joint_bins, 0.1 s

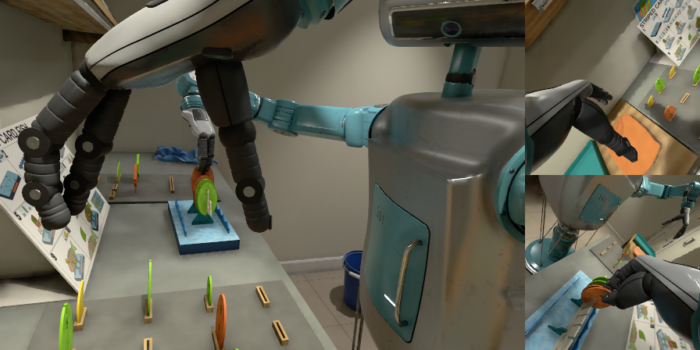R joints 91 54 -62 76 119 -103 -81, 502 -311 182, 0 3 -100, -35 94 3, 0, tips 15 38 125, 24 53 126, 7 52 126. L joints -14 113 58 124 95 -79 54, 450 288 317, 0 0 -100, -100 0 0, 96, tips 15 12 123, 21 -106 124, 4 -106 125. Torso joints 224. Base. Camera 404 482 399, -6 -96 -28, -99 4 9

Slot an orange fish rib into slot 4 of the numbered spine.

127 130 129 131 129 130 127 0 128 128 128 128 128 128 128 128 128 128 128 128 128 128 128 128 255 128 128 128 128 128 128 128 128 128 128 128 128 128
